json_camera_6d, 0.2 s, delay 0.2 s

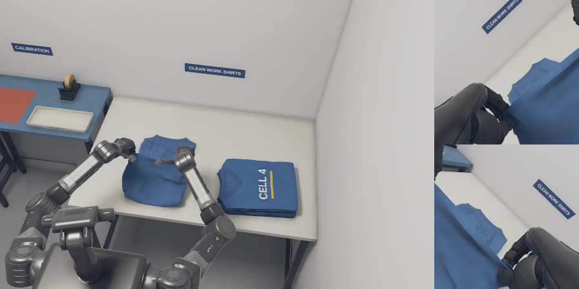R -154 80 1855, -5 52 85, -7 -85 52, 3, tips 15 37 123, 17 55 126, 3 55 126, -13 47 122, -28 49 109. L -381 52 1869, 1 53 85, -33 80 -49, 0, tips 17 -49 120, 21 -60 125, 4 -56 124, -13 -53 122, -28 -55 109. Base. Camera 2444, 4 -65 -76
{"right": {"position": [-0.154, 0.080, 1.855], "rotation": [-0.997, 0.034, -0.074, -0.067, -0.854, 0.515], "gripper": 0.003, "thumb": [0.015, 0.037, 0.123], "index": [0.017, 0.055, 0.126], "middle": [0.003, 0.055, 0.126], "ring": [-0.013, 0.047, 0.122], "little": [-0.028, 0.049, 0.109]}, "left": {"position": [-0.381, 0.052, 1.869], "rotation": [0.942, 0.277, -0.188, -0.334, 0.803, -0.493], "gripper": 0.000, "thumb": [0.017, -0.049, 0.120], "index": [0.021, -0.060, 0.125], "middle": [0.004, -0.056, 0.124], "ring": [-0.013, -0.053, 0.122], "little": [-0.028, -0.055, 0.109]}, "base": [0.000, 0.000, 0.000]}

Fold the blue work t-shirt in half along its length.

{"right": {"position": [-0.161, 0.146, 1.859], "rotation": [-0.995, 0.047, -0.090, -0.074, -0.942, 0.327], "gripper": 0.000, "thumb": [0.019, 0.067, 0.110], "index": [0.019, 0.037, 0.118], "middle": [0.004, 0.044, 0.121], "ring": [-0.013, 0.048, 0.122], "little": [-0.028, 0.049, 0.109]}, "left": {"position": [-0.389, 0.117, 1.872], "rotation": [0.934, 0.294, -0.204, -0.346, 0.888, -0.304], "gripper": 0.000, "thumb": [0.019, -0.066, 0.111], "index": [0.020, -0.042, 0.118], "middle": [0.004, -0.050, 0.121], "ring": [-0.013, -0.054, 0.122], "little": [-0.028, -0.055, 0.109]}, "base": [0.000, 0.000, 0.000]}
